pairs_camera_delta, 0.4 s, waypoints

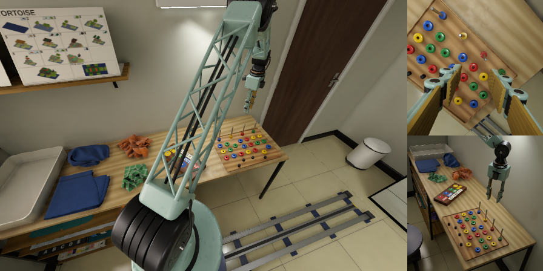R 328 -204 1087, -1 73 69, 60 -55 59, 54. Base. Head -108 44. Camera 916, 0 -72 -69

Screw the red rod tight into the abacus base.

position x=+14 y=-14 z=+26 rotation rx=+0.3 ry=+26.7 rz=+24.8 grip=-8 | base forward=+0 left=+0 turn_left=+0.0
